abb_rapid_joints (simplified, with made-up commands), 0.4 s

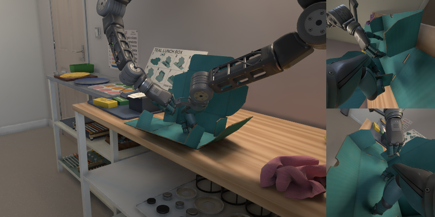R joints -5 30 -103 93 -55 -47 65, -36 -4 875, 12 -4 -99, 44 90 2, 84, tips 10 -4 123, 20 98 124, 4 93 125, -12 95 122. L joints -20 51 -87 98 -98 -44 61, 7 151 910, 62 4 -78, -8 100 -1, 0, tips 16 -37 106, 20 -51 107, 6 -45 63, -10 -42 56. Torso joints 746. Base. Camera -777 -700 1250, 64 72 -27, 75 -66 0
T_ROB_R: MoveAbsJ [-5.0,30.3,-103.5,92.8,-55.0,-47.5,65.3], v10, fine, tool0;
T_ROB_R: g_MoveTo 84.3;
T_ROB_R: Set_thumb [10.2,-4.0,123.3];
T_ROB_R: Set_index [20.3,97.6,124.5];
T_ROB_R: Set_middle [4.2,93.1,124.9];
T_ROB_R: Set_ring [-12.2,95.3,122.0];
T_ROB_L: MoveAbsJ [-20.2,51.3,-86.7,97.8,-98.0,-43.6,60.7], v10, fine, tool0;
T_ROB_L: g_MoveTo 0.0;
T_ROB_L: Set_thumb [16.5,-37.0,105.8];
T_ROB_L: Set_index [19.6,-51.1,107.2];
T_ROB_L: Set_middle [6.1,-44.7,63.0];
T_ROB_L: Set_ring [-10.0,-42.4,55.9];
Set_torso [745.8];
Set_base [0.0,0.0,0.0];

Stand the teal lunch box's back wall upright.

T_ROB_R: MoveAbsJ [-4.8,29.6,-103.1,90.1,-54.9,-47.0,66.2], v30, fine, tool0;
T_ROB_R: g_MoveTo 69.1;
T_ROB_R: Set_thumb [15.2,0.8,124.4];
T_ROB_R: Set_index [21.3,94.3,125.3];
T_ROB_R: Set_middle [4.1,94.4,125.6];
T_ROB_R: Set_ring [-12.2,95.6,122.0];
T_ROB_L: MoveAbsJ [-20.3,48.5,-87.5,93.0,-100.7,-45.6,62.7], v50, fine, tool0;
T_ROB_L: Set_thumb [18.9,-48.1,99.6];
T_ROB_L: Set_index [21.4,-40.9,100.6];
T_ROB_L: Set_middle [6.1,-44.7,62.9];
T_ROB_L: Set_ring [-10.0,-42.5,55.8];
Set_torso [744.2];
